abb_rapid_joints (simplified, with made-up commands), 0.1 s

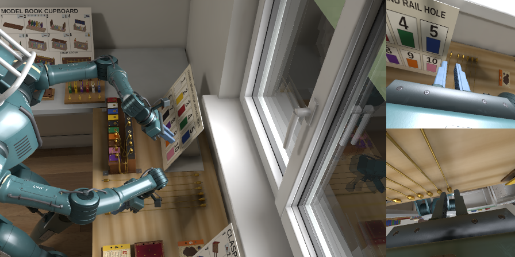R joints 81 10 -107 57 -60 106 -143, 413 -89 33, -70 -12 -71, 18 -98 -1, 17. L joints 86 28 -78 97 49 -89 -105, 594 110 210, 64 9 -76, 16 -99 2, 17. Torso joints 298. Base. Camera 591 -1016 1349, 5 72 -69, 100 1 8
T_ROB_R: MoveAbsJ [81.4,9.6,-106.5,57.1,-60.3,106.4,-142.9], v10, fine, tool0;
T_ROB_R: g_MoveTo 17.1;
T_ROB_L: MoveAbsJ [85.9,28.0,-78.3,96.7,48.6,-89.2,-105.4], v10, fine, tool0;
T_ROB_L: g_MoveTo 17.1;
Set_torso [297.7];
Set_base [0.0,0.0,0.0];

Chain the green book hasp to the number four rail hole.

T_ROB_R: MoveAbsJ [80.2,11.1,-106.9,60.4,-60.6,104.5,-140.9], v150, fine, tool0;
